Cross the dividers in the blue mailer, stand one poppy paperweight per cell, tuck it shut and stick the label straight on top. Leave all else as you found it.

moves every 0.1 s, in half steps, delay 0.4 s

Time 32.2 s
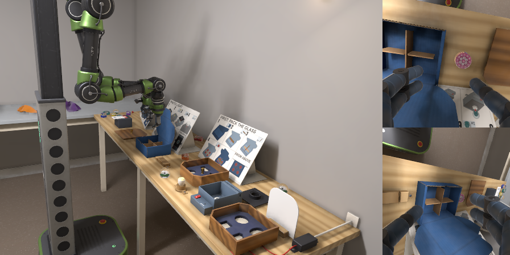C517 R450616644464581546434443549065t500458645i512541646m488541647e387568581 L433630717497600503442496582066t500542645i512459647m488459647e360568686

R500440484453486453500 L536440600514494508500
R500440484453488453500 L538442600512496507500
R499452486464490462500 L538442600512496507500
R499472490480494479500 L537440599512496507500
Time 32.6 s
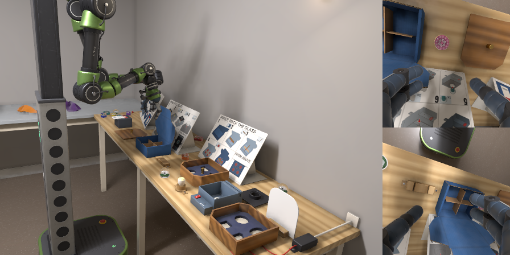C517 R451605640488598518419480554065t500458645i512541646m488541647e388568576 L436618735491599510440486579066t500542645i512459647m488459647e367566690

L534442595512496507500
R498498496 L530448586510496506500
L522462564507496504500
L513478533
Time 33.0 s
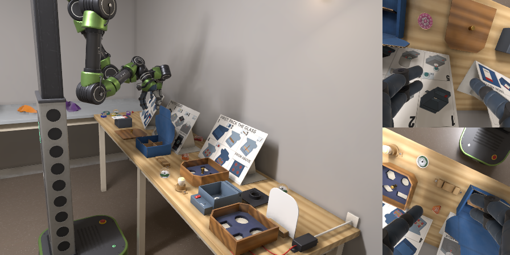C517 R452595637514599493414516549065t500458645i512541646m488541647e393568575 L443608754485597517439478576066t500542645i512459647m488459647e380560698

L503490511
hold
hold
R498500499
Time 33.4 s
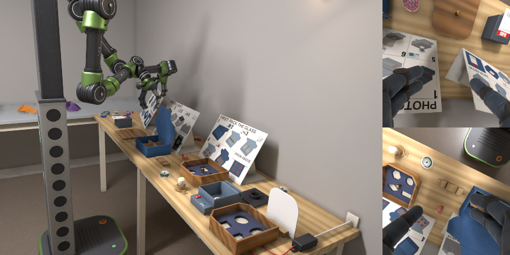C517 R452594637516598492414518548065t500458645i512541646m488541647e393568575 L448599769481596521437471573066t500542645i512459647m488459647e392552707

hold
hold
R499500497498500499500
R499500497
